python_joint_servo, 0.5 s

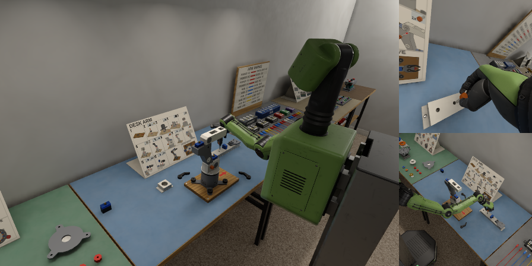R joints 38 29 57 -68 40, 621 -499 87, 0 -1 -100, 61 -79 1, 9, tips 15 33 124, 24 57 126, 6 58 125, -10 42 56. Torso joints 742. Base. Camera -54 626 826, 53 -71 -46, -78 -62 6
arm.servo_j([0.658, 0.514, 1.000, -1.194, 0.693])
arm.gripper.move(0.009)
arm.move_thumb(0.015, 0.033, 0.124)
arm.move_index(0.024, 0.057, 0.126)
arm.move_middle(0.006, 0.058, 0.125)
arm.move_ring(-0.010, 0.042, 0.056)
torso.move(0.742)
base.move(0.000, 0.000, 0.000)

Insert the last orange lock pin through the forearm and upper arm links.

arm.servo_j([0.660, 0.516, 1.010, -1.211, 0.698])
arm.gripper.move(0.000)
arm.move_thumb(0.018, 0.049, 0.119)
arm.move_index(0.022, 0.046, 0.122)
arm.move_middle(0.006, 0.052, 0.123)
